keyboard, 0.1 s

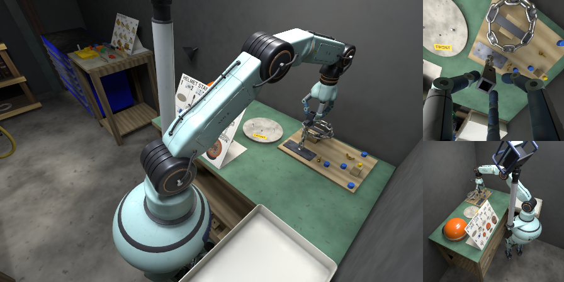R 421 521 740, 0 100 0, 66 0 -75, 40, tips 0 -36 146, 22 13 146, -20 12 146. Base. Camera 738, -1 66 75, 100 1 0

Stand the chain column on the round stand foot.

> x5 middle 1 -1 0
